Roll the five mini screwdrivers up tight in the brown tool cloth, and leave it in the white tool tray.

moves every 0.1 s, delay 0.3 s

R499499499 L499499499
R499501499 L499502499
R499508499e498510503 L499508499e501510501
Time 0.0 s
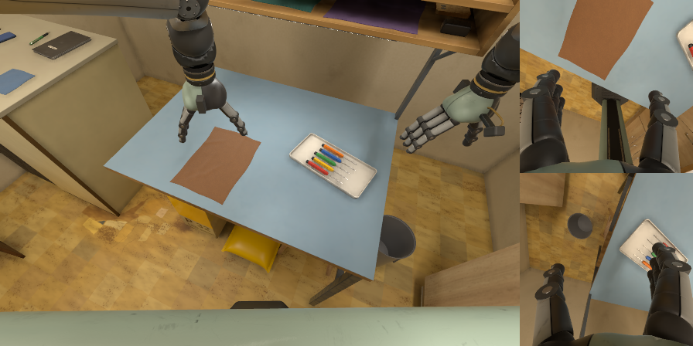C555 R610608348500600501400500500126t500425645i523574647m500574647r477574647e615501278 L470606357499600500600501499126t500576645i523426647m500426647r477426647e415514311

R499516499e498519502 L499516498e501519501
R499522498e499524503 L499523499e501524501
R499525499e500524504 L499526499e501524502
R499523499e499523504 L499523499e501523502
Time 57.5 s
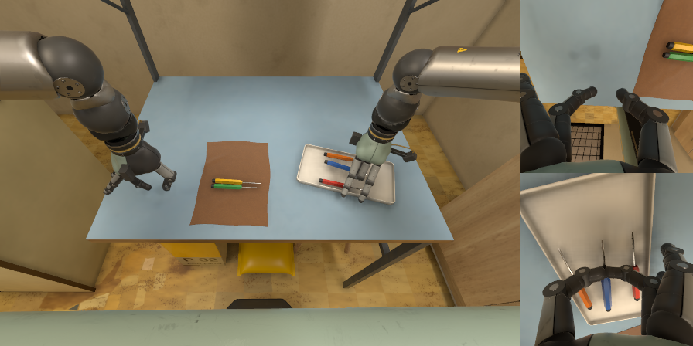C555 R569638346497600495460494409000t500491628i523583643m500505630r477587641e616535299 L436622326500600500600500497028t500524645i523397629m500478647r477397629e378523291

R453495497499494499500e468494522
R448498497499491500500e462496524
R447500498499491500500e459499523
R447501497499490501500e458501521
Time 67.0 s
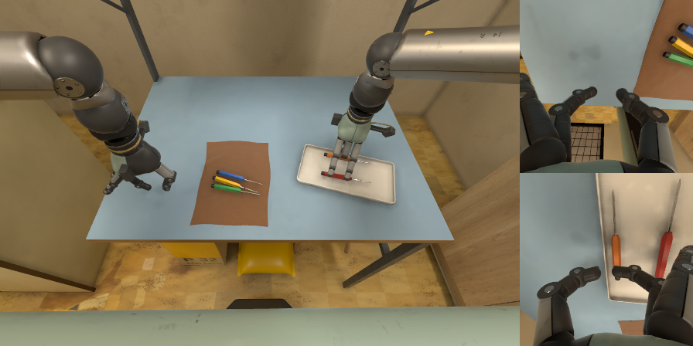C555 R563634364505599514471515406014t500483629i523602630m500515630r477603629e607532306 L436622326500600500600500497028t500524645i523397629m500478647r477397629e378523291

R510509467491497502500
R506506480495498501500
R502501492
hold
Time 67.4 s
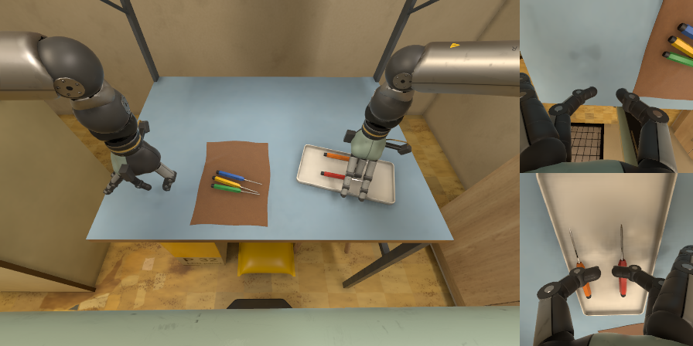C555 R568637348500600500472500404014t500483629i523602630m500515630r477603629e614533300 L436622326500600500600500497028t500524645i523397629m500478647r477397629e378524291

hold
hold
R498501499499500500500
R497502499499499501500
R498503499
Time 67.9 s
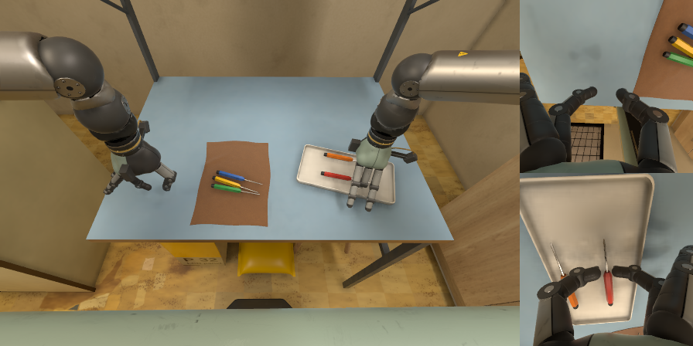C555 R569639343499600496474495404014t500483629i523602630m500515630r477603629e617534298 L436622326500600500600500497028t500524645i523397629m500478647r477397629e378524291

R500504499
R501504499
R500504499
R500504499
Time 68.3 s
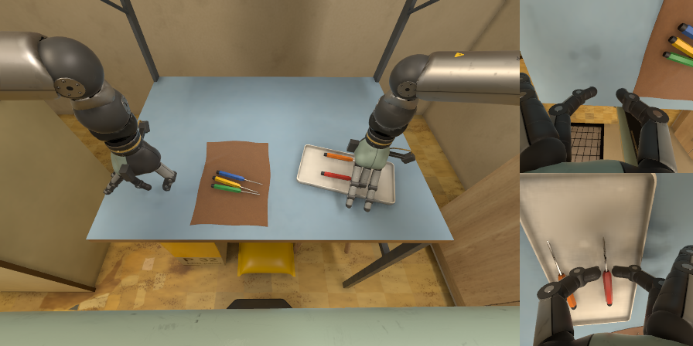C555 R569640343498600494475494403014t500483629i523602630m500515630r477603629e616535299 L436622326500600500600500497028t500524645i523397629m500478647r477397629e378524291

R500504499
R500504499
R500505499
R500505498
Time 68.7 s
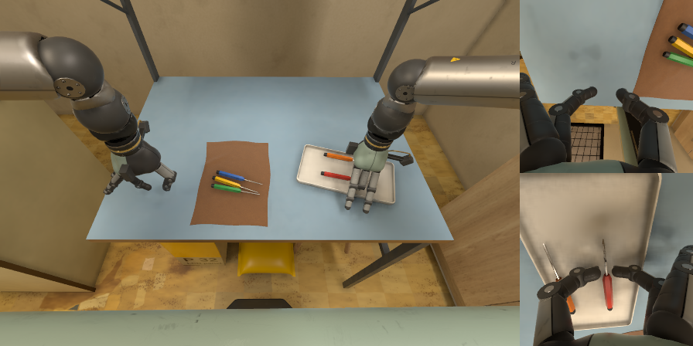C555 R569642343498600494475494403014t500483629i523602630m500515630r477603629e616536299 L436622326500600500600500497028t500524645i523397629m500478647r477397629e378524291

R500499498
R500498498
hold
hold
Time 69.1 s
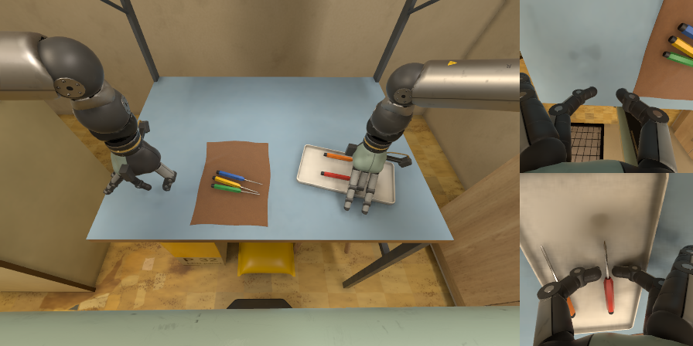C555 R569644343498600495475495403013t500484628i523602630m500515630r477603629e616537300 L436622326500600500600500497028t500524645i523397629m500478647r477397629e378524291

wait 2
Rt500502500i500501499m500498500
Rt500505500m500495500
hold
Rt500504500m500495500
Rt500504500m500495500
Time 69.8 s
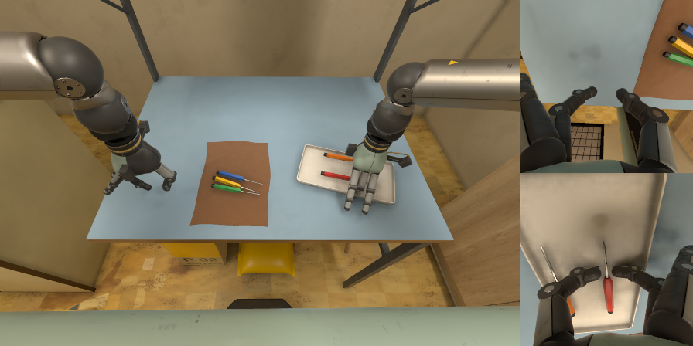C555 R569643343498600495475494403013t500484629i523602630m500515630r477603629e616537299 L436622326500600500600500497028t500524645i523397629m500478647r477397629e378524291

Rm500495500
Rt500504500m500495500
Rt500501500m500500501
R500500499t500500499i500501499m500498498r500498501
